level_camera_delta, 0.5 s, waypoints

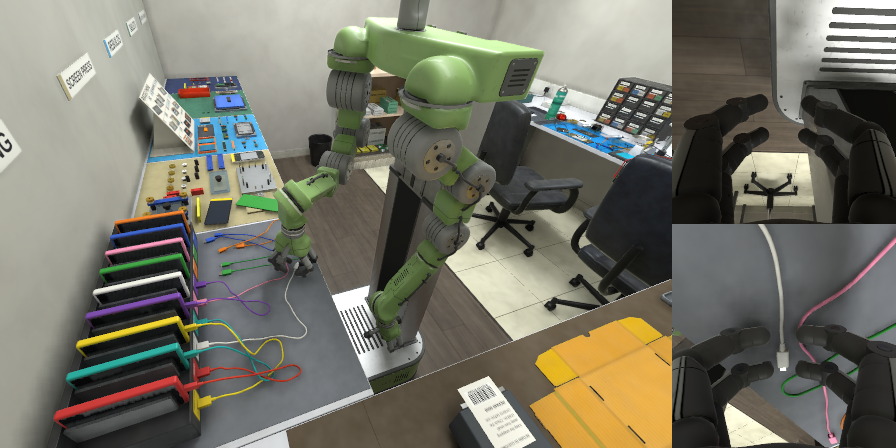R -97 655 595, -5 100 4, -97 -6 23, 21, tips 18 -18 131, 18 18 131, -18 18 131, -18 -18 130. L 246 1033 600, 25 96 9, -35 0 94, 30, tips 18 23 147, 18 -23 147, -18 -23 147, -18 23 147. Base. Camera 1495, 3 63 78, 100 -4 0

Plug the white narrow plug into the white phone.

R500520500500499504499t500500500i500500500m500499500r500500500 L500500500500500500501t500500499i500500500m500500500r500500501 B500500500
